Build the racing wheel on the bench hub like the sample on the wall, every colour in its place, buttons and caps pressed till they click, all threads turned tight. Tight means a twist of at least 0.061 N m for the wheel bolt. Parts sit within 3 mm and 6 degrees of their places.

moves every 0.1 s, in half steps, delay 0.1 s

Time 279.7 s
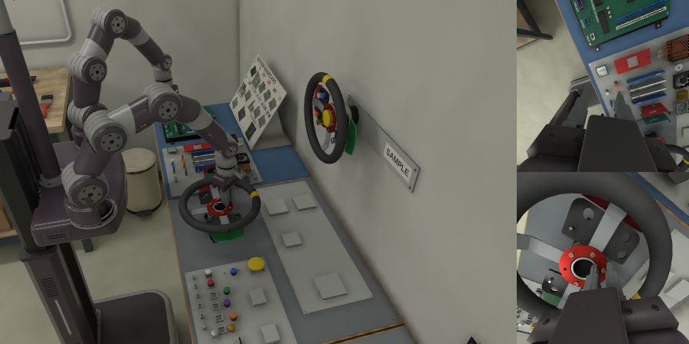C538 R480751529500600500537500593015e439642506 L416728634500600500597500474046e386619596

R496498498501386498500
R498498499501426498500
hold
hold
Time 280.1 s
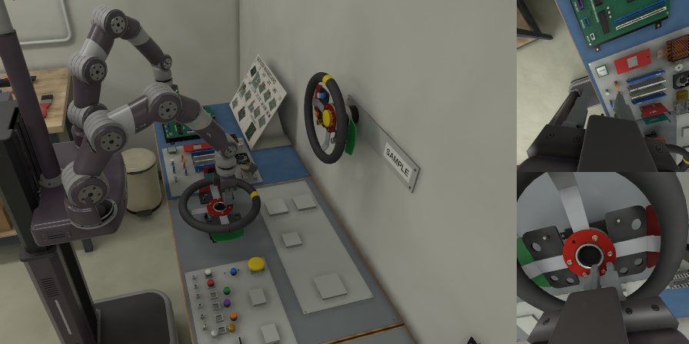C538 R480751530500600500472500596015e439642506 L416728634500600500597500474046e386619596

R499498497500500500500
hold
R499498497500508500485
R499498497500550500500
R500498496500596500500
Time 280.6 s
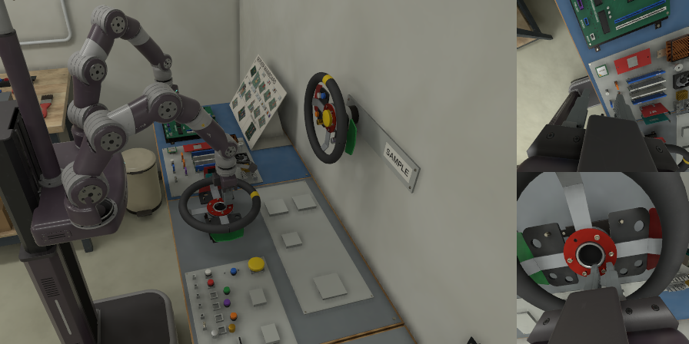C538 R480751530500600500477500597007e439642506 L416728634500600500597500474046e386619596

R500498496500620500500
R500498496499624502500
R500498496501624503500
R500498496502624501500
